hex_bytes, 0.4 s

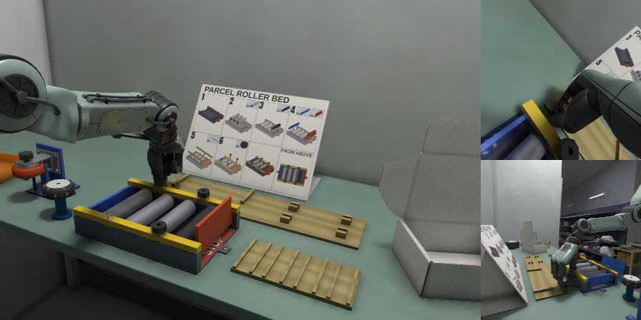R -183 433 927, 0 100 0, 2 0 100, 11, tips 19 33 148, 21 75 150, 8 52 85, -13 48 76. Camera 1283, 2 35 93, 100 -6 0

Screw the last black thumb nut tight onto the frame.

8117C25398147F36B3FFF80080080080B7FA7F48018027BB80080E7C7
